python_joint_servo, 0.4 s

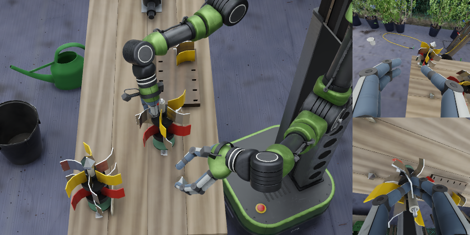R joints -14 20 78 32 -91 108, 572 -57 226, -4 -12 -99, -2 -99 12, 0, tips 0 -7 144, 12 6 146, -12 6 146. L joints 28 13 104 69 -104 47, 623 303 423, 78 -28 -56, -34 -94 0, 40, tips 0 29 145, 12 -28 147, -12 -28 147. Torso joints 840. Base. Camera 873 844 1543, -23 -52 -82, -91 41 -1
right.servo_j([-0.236, 0.355, 1.365, 0.565, -1.584, 1.884])
right.gripper.move(0.000)
right.move_thumb(0.000, -0.007, 0.144)
right.move_index(0.012, 0.006, 0.146)
right.move_middle(-0.012, 0.006, 0.146)
left.servo_j([0.496, 0.228, 1.822, 1.197, -1.822, 0.828])
left.gripper.move(0.040)
left.move_thumb(0.000, 0.029, 0.145)
left.move_index(0.012, -0.028, 0.147)
left.move_middle(-0.012, -0.028, 0.147)
torso.move(0.840)
base.move(0.000, 0.000, 0.000)

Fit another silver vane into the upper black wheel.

right.servo_j([-0.246, 0.386, 1.318, 0.586, -1.661, 1.749])
right.gripper.move(0.001)
right.move_thumb(0.000, 0.016, 0.131)
right.move_index(0.012, -0.017, 0.133)
right.move_middle(-0.012, -0.014, 0.135)
left.move_thumb(0.000, 0.028, 0.145)
